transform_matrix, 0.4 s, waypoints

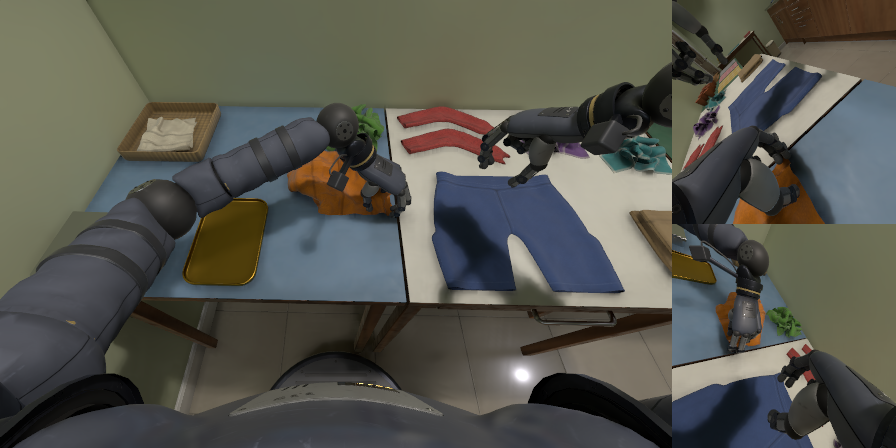R 459 -291 162, 0 0 -100, 82 57 0, 40, tips 15 19 124, 23 74 125, 6 74 125, -10 40 66, -21 39 59. L 481 -103 17, 0 0 -100, 18 98 0, 37, tips 15 -21 124, 24 -73 125, 6 -73 125, -10 -41 63, -21 -39 58. Base. Head 0 57. Camera 120 0 515, 54 0 -84, 0 -100 0
right matrix: -0.569 0.822 0.000 0.459 0.822 0.569 -0.001 -0.291 -0.001 0.000 -1.000 0.162; gripper: 0.040; thumb: 0.015 0.019 0.124; index: 0.023 0.074 0.125; middle: 0.006 0.074 0.125; ring: -0.010 0.040 0.066; little: -0.021 0.039 0.059
left matrix: -0.984 0.180 -0.002 0.481 0.180 0.984 -0.001 -0.103 0.002 -0.002 -1.000 0.017; gripper: 0.037; thumb: 0.015 -0.021 0.124; index: 0.024 -0.073 0.125; middle: 0.006 -0.073 0.125; ring: -0.010 -0.041 0.063; little: -0.021 -0.039 0.058
base: 0.000 0.000 0.000
head: -0.001 1.000

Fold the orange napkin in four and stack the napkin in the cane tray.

right index: 0.023 0.075 0.125; little: -0.021 0.039 0.060
left matrix: -0.984 0.180 -0.002 0.480 0.180 0.984 -0.001 -0.112 0.001 -0.002 -1.000 0.017; gripper: 0.040; thumb: 0.015 -0.019 0.124; index: 0.023 -0.074 0.125; middle: 0.006 -0.074 0.125; ring: -0.010 -0.041 0.066; little: -0.021 -0.039 0.059
